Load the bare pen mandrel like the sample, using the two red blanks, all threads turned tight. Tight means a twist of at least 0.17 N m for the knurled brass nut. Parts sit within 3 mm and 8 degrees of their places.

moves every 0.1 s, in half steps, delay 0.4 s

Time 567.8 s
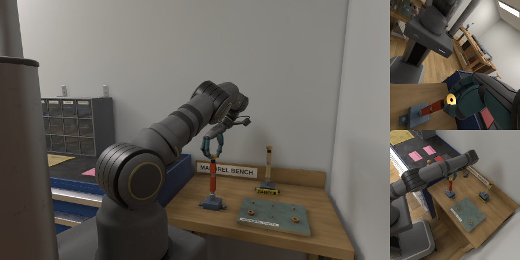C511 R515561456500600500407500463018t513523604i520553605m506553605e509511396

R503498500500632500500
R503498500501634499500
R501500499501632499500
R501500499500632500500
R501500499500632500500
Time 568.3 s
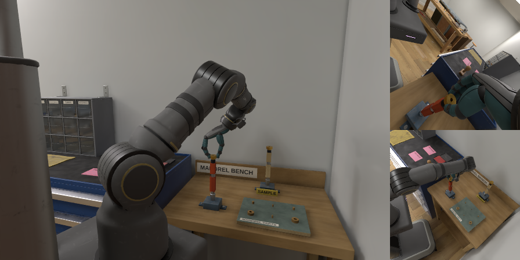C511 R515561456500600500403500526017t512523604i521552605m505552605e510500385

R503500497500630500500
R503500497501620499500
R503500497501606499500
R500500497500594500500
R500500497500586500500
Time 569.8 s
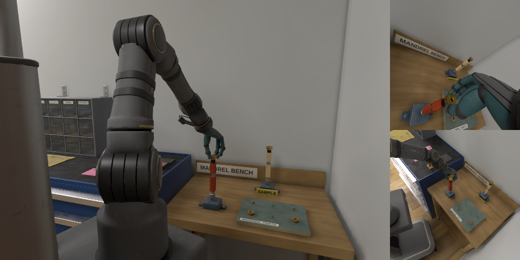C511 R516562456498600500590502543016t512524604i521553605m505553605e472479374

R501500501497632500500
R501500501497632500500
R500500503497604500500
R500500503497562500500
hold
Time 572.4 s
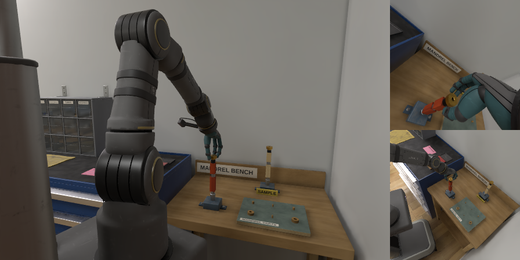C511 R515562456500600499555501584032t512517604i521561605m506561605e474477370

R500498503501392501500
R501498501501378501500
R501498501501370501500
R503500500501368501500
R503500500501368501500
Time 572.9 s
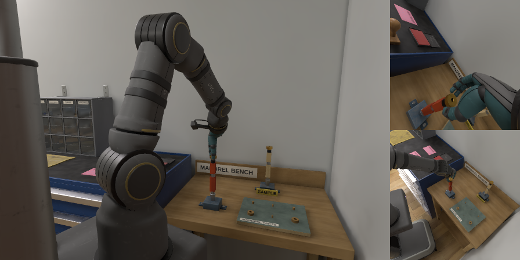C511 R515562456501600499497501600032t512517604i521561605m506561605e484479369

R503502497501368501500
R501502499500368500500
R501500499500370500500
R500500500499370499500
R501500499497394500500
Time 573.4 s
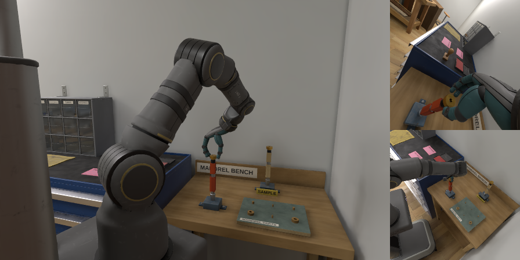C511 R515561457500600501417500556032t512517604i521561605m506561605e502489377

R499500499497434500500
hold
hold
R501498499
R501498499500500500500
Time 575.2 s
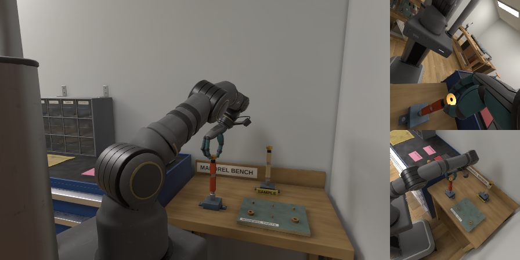C511 R515561456500600500407500464019t513523604i520554606m505553606e507510397

R501498499501562499500t502515495i499491497m500493497
R501498499501602499500t502515496m500493498
R500498497501624499500
R500498497500630500500
R500498497500632500500
R501498499500632500500
R501498499500634500500
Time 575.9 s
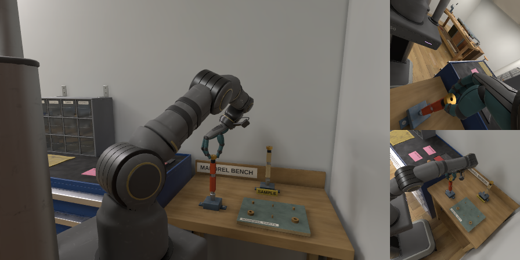C511 R515562456501600500400501500016t512524604i520553605m505552605e509504392

R501500499500632500500
R500500497500632500500
R500500497500626500500
R500500497500612500500
R499500499501600499500
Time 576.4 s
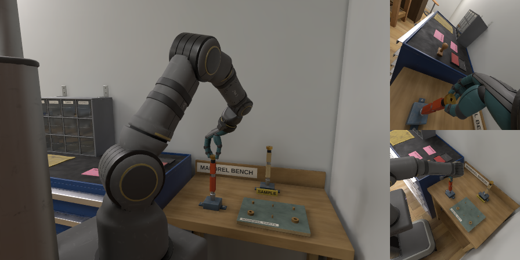C511 R516562456501600499442501581016t511524604i520553605m505552605e499486375

R499500499501590499500e438490501
R497500500501586499500
R497500500500582500500t504515495i498490497e448498516
R497500500500584500500
R499500501500594500500
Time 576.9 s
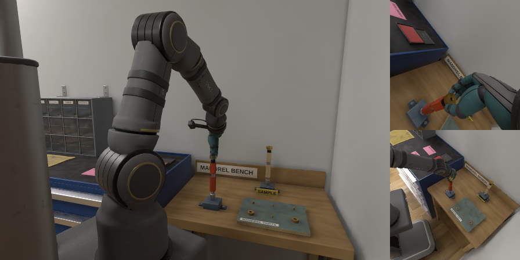C511 R516562456500600499523501597016t511524604i521554605m505552605e483478369

R500500500500606497500
R501500501500618497500
R501498501499626496500
R500498503499630496500
R500498503497632497500e469560601
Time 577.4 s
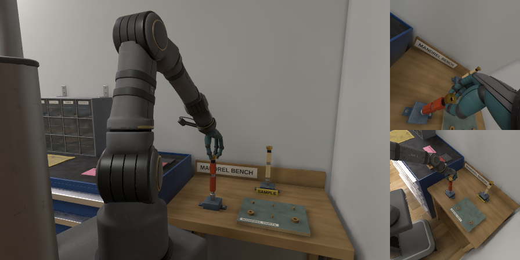C511 R515562456498600499576502565016t511525604i520554605m505553605e473478372

R500500503499632499500
R500500503500632500500
R500500503500632500500
R500500503499626499500
R500500503497590500500
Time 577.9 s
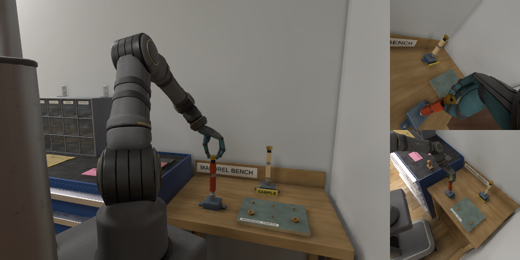C511 R516562456499600500598501480016t512523604i520553605m505552605e466485387

Rt505516495
hold
R501500501500502500500
hold
Rt504512497i498493498m500495498
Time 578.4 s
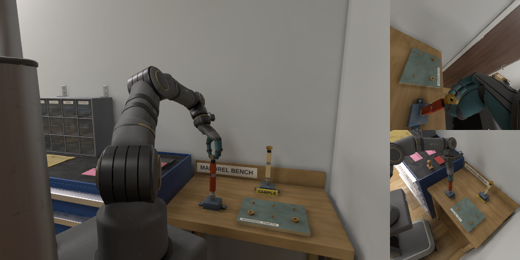C511 R515562456500600500550500413016t511524604i520553605m505552605e469501406

R501498501500498500500t501504499i499498499m500498499
R501498501500490500500t500499500i500501500m500501500
R504498501501454499500t500499500m500501500
R504498501501414499500t500498500i500501500m500502500
R501498501500382500500t500498500i500502500m500502500
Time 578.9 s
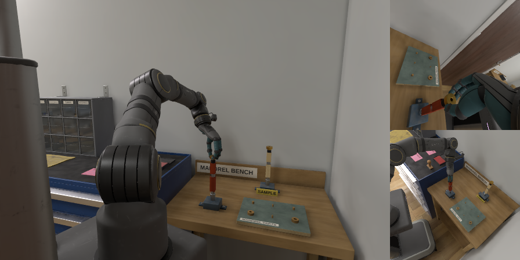C511 R515562456500600500547500412017t512524604i520553605m505552605e470503407

R500498500500370500500t500495500i500506500m500506500
R500500500500368500500t501495500m500507499
R500500500500368500500m500505500
R500500500500370500500t501499500
R500500500500370500500m501500500
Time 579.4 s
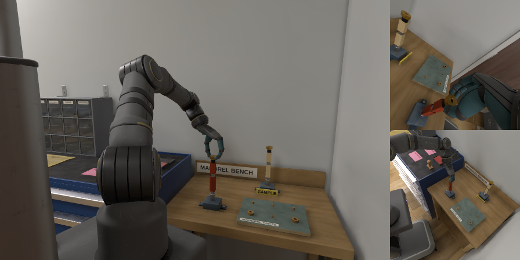C511 R516562456500600500582500443023t511521604i520556605m505556606e466495400

R501500499501374501500
R500500500501378501500
R501500499501390501500
R503498500501404499500e545492465
R506498500501414499500
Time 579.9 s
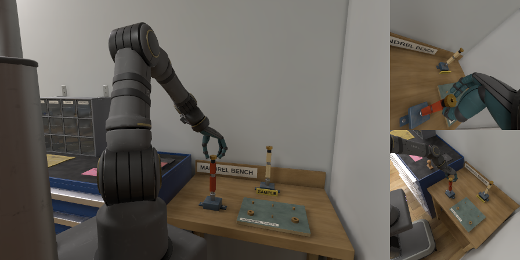C511 R515562456499600499590501544032t512517604i520561605m505561605e469479377

R506498500500416500500
R504498501501412501500e555508492
R501498504501406501500
R501496504503396503500
R500496503501382504500
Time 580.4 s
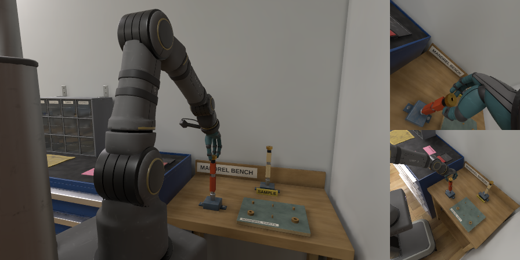C511 R515562456500600499545501589031t512517604i520561605m506561605e476477370

R500498503500374503500
R501500501501368501500
R501500501501368501500
R501500499501368501500
R501500499500370500500
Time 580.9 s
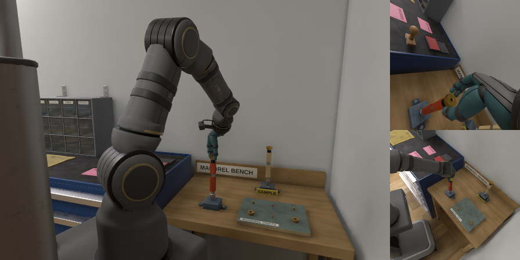C511 R515561456500600499474501596031t512517604i520561605m506561605e488480370

R501502499500370500500
R501502499499370501500
R501500499499372501500
R501500499497404500500
R499500499499446499500
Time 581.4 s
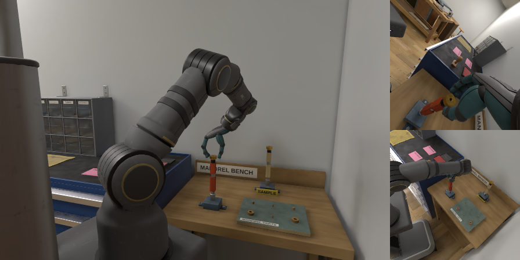C511 R516561456500600501406500534031t512517604i520561605m506561605e506494381

R499498499
hold
hold
Rt500501500i500498500m500498500
Rt500504500i500495500m500495500
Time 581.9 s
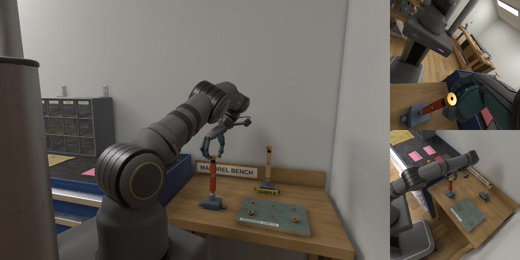C511 R516562456500600500407500464031t512517604i520561605m506561605e508511397

Ri500495500
Rt500504500i500495500m500495500
Rt500503500i500495500m500495500
Rt500503500i500495500m500495500
Rt500503500i500500499m500499500
Ri499497499m500498499
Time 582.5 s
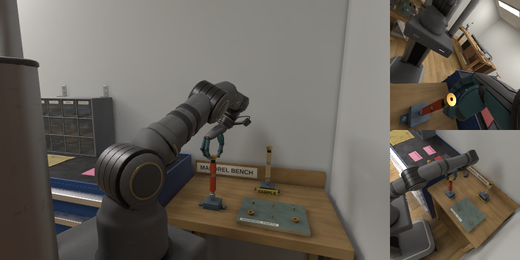C511 R516562456500600500407500464024t512520604i520556605m506557605e507511398

R503500500t501509498i499494498m499495498
Rt502515496i498491498m499492497
R503500500500502500500m499492497
R501500499500534500500t502515496i499490498m500491497
R501500499500576500500t501510497i499491498m500494498
R500500497500612500500t501511497m500493498
R501500499500628500500t502513496i498491497m500493497
R501500499500632500500t502515496m500492497
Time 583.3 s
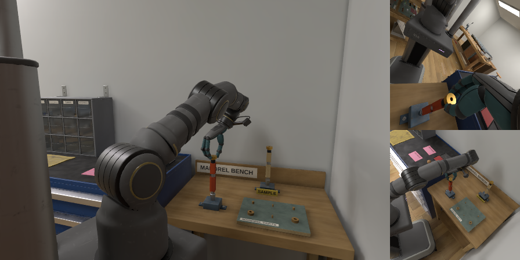C511 R516562456500600500407500464017t512524604i520554605m505553605e507511398

R501500499500634500500t503516495
R501500499500634500500m499493497
R501500499500634500500
R500500497501634499500
R500500497501632499500
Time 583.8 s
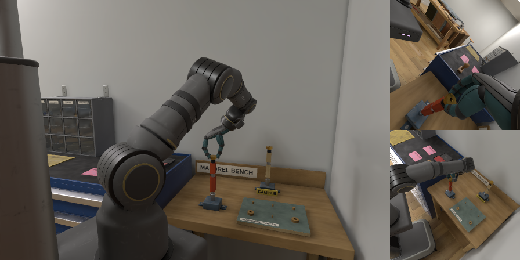C511 R515562456501600499406501533017t512523604i520553606m506552605e507496383

R500500497501622499500
R500502497500610500500
R500502497500598500500
R499500499500590500500e441490504
R499500499500584500500
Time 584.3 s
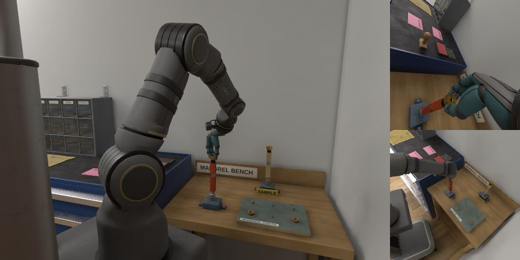C511 R516562456500600499473501596017t512523604i520553605m505552605e491481370

R497500500501580499500e448498519
R500502500500586500500
R500500500501598499500
R501500501500612497500
R501500501500622497500
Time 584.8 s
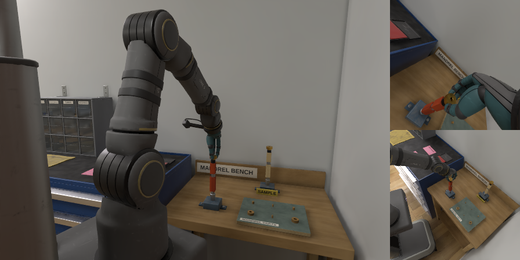C511 R516562456499600499544501590017t512524604i520553606m505553605e477478369

R501500501500628497500
R501500501499632499500
R501500501499634499500
R501500501499634499500
R501500501499632499500
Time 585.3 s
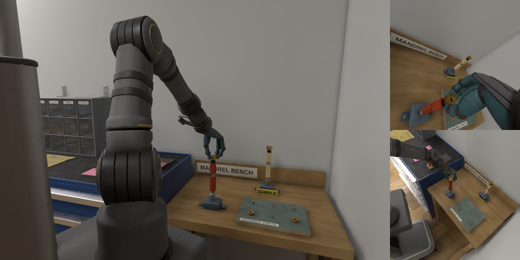C511 R516562456499600500592501539017t512524604i520553606m505553605e469480377

R501500501499632499500
R501500501500616500500
R501500501499576501500
R501500501499536501500
hold
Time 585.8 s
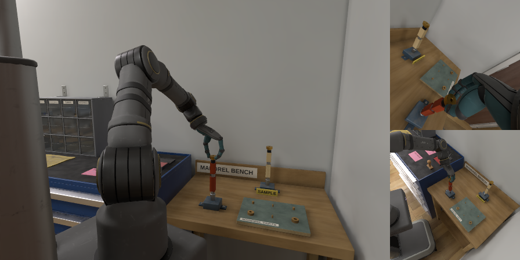C511 R515562456500600501585500447017t511523604i520553605m505552605e466492397

hold
hold
R501500501500498500500t503509498i499495499m500496499
R501500501501490501500t501502500i500499500m500499500
R501500501501454501500t500499500i500501500m500501500
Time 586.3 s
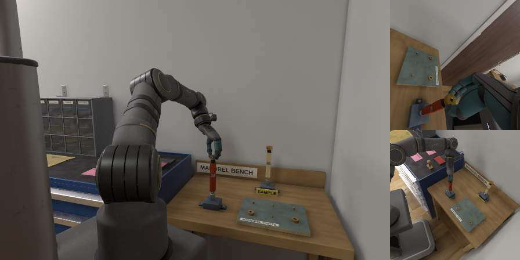C511 R515562456500600500547500412017t511523604i520553605m505553605e471503407

R503500500501414501500t500499500i500501500m500501500
R501500501500382500500t500498500i500502500m500502500
R500498500500372500500t500497500i500502500m500502500
R500498500500370500500t501494500i500506499m500506499
R501500499500370500500t501496500m500506499
R501500499500368500500t501498501i500504500m500504500
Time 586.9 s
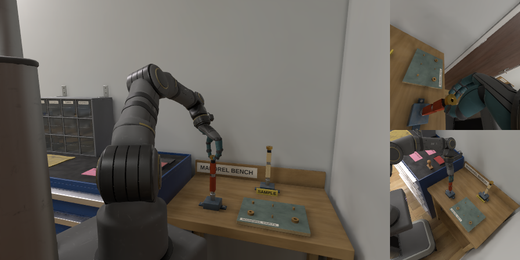C511 R516562456499600501564501423020t511522604i520555606m505555606e468498403

R500500500500370500500t501500500
R500500500501374501500
R500500500501378501500
R500500500501390501500
R503498500503402500500
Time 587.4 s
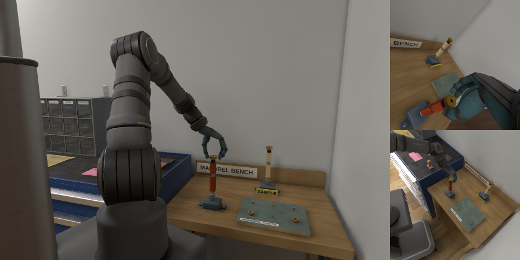C511 R516562456499600499600501507031t511517604i520560605m505561605e467483384

R504498501503414500500e545498477
R506498500500416500500
R504498501500412500500e561508489
R503498503501406501500
R501498504503396503500
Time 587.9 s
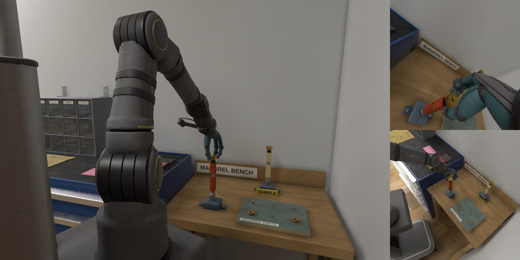C511 R515562456499600499560501580031t512517604i520561606m505561606e474478371

R500496503503384503500
R500498503501372501500
R501498501501368501500
R503500500501368501500
R501500499500370503500
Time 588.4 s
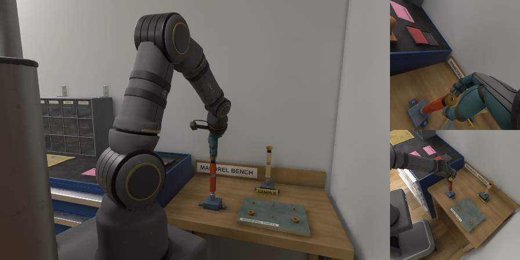C511 R516562456501600499500501600031t512517604i520561606m505561606e485479369

R501500499500370500500
R501502499500370500500
R501500499500370500500
R501500499497372500500
R501500499497404500500
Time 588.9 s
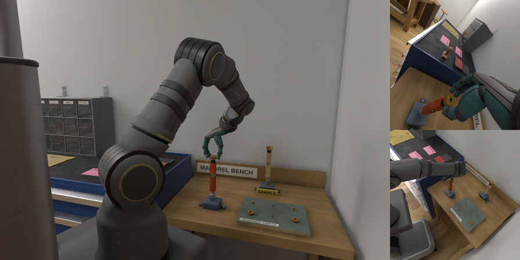C511 R515562456500600500419500559031t512517604i520561606m505561606e503490378

R500500500499446499500
hold
R500498497500496500500
hold
hold
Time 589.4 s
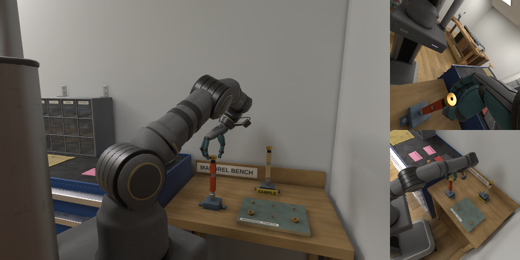C511 R516562456500600500404500472031t512517604i520561606m505561606e508509395

R500498500t501501501i500497500m500498500
Rt501505501i500494500m500494500
Rt500505500i500494500
Rt500506500i500494500m500494500
Rt500506500i500494500m500494500
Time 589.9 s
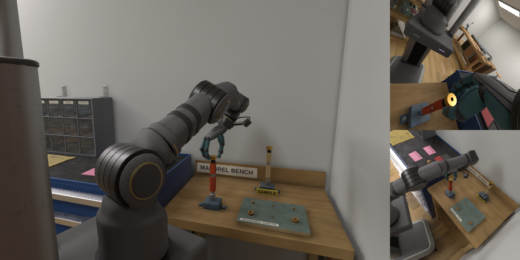C511 R516562456500600500407500464031t512517604i520561606m505561606e508511397

Rt500500499i500499500m500494500
Rt500505499i499496499m500497499
Rt501512497i499494498m500495497
R503500500500504500500t502518495i499491497m500493496
R501500499501534499500t501514496m500494497
R500498500501576499500
R500496500501612499500t501514496m500493497
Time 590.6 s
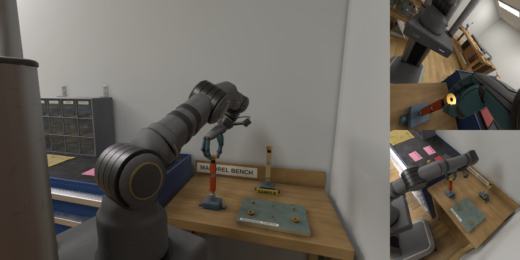C511 R515562456500600500407500464019t513522605i520554606m505554606e508511397

R500498500500628500500
R500498500501630501500t501515495
R500498500501632501500
R500498500501632501500t502516495
R500498500500632500500
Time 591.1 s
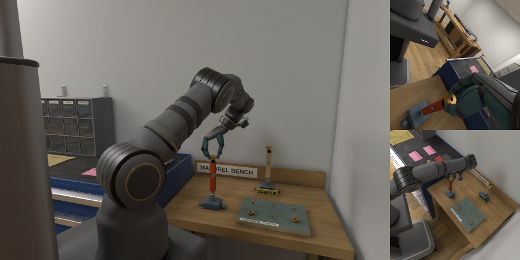C511 R515562456501600500400501506017t513524605i521553605m505554605e509503390

R500498500500630500500
R501498499500630500500
R501498499500620500500
R501500499500608500500
R500500500499596499500
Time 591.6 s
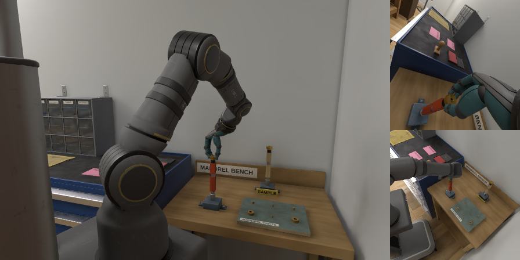C511 R515562456500600500448501585017t512523604i521552605m506553605e499486374

R500500500500586497500e438490507
R499498501500582497500t504515495m499491496
R499498501501580499500e448500519
R500500500499588499500
R500498500499600499500
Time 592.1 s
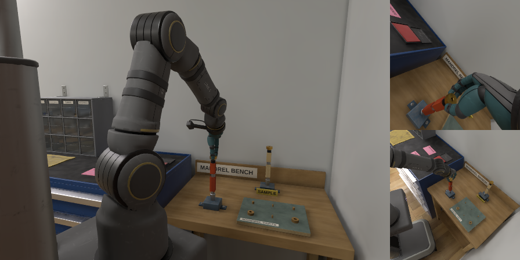C511 R515562456499600499528501596017t512524604i521553605m506554605e482478368

R501498501497614497500
R501498501497624494500
R501498501497628494500
R501498501497630494500e463552598
R501498501497632497500
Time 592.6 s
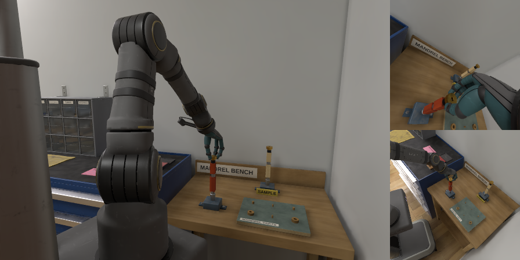C511 R515562456497600500580502560017t513525604i521554605m505555605e472478372

R501498501499632499500
R501498501499630499500
R501498501499630499500
R501498501497610500500
R500498500497572500500
